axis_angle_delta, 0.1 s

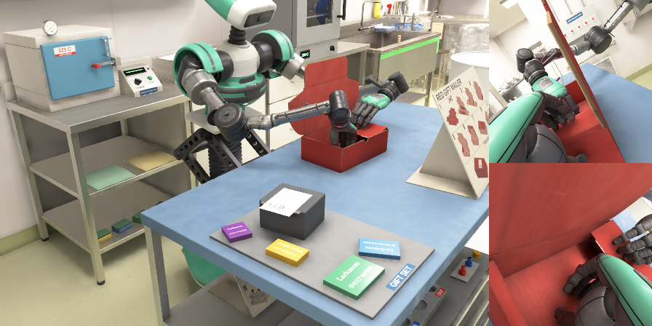R 548 -51 867, 0 -1 -100, -37 93 -1, 22, tips 18 27 124, 21 63 124, 5 66 125, -12 67 122, -27 70 109. L 536 92 922, -19 -44 -88, 0 89 -45, 52, tips 15 -15 124, 21 -80 125, 4 -83 125, -12 -80 122, -27 -81 109. Base. Camera 1266 -1239 1424, -64 66 -39, 73 68 -3

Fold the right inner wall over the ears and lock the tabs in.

right position: 0.1 0.0 -1.9; rotation: 0.45 0.89 -0.09 0.8; gripper: 2.2; thumb: -0.3 0.2 0.0; index: 0.0 0.3 0.1; middle: 0.0 0.1 0.1; little: 0.0 -0.1 0.0
left position: 0.3 -0.5 -0.3; rotation: 0.82 0.56 -0.14 7.3; gripper: 5.0; thumb: 0.0 0.1 0.0; index: 0.0 -0.1 0.0; middle: 0.0 0.2 0.0; ring: 0.0 0.0 0.0; little: 0.0 -0.2 0.0
base: 0.0 0.0 0.0
